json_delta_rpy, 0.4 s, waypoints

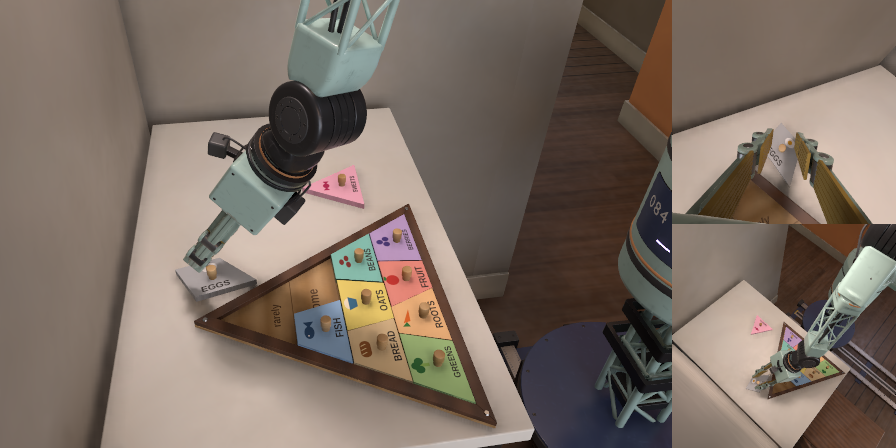R 891 -24 82, 49 -30 -82, -52 -86 0, 44. Camera 788 665 698, -11 -75 -65, -99 14 0

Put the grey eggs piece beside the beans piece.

{"arm": {"position": {"x": 0.3, "y": -0.1, "z": -35.4}, "rotation": {"roll": -0.4, "pitch": -0.5, "yaw": 0.1}}}
